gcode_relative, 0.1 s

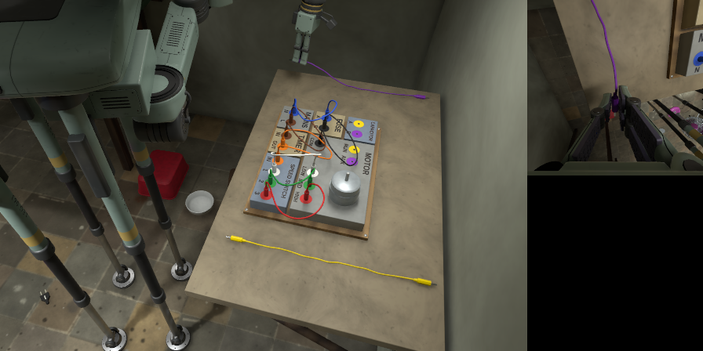R 617 376 106, -14 -11 -98, -48 -86 16, 11. Base. Camera 405 -749 845, 5 65 -76, 100 -8 0

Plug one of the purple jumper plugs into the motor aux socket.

G91 G1 X7.7 Y-18.0 Z15.6 A-4.0 B-0.7 C-3.2 S0.0
